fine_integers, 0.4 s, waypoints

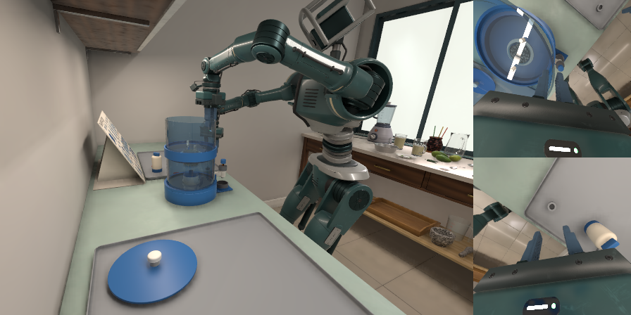R 474 -273 99, 0 0 -100, 95 -31 0, 42. L 487 -14 274, 0 0 -100, -78 -62 0, 15. Base. Camera 500 881 407, -13 -95 -28, -99 12 6
47449,-27262,9887,-25383,-18490,-53,4234,48695,-1429,27430,28290,-13659,43,1478,0,0,0

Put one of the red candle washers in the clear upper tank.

47368,-27271,6230,-25312,-18583,-63,4234,48744,-1225,32181,28297,-13654,28,2137,10,-7,-1
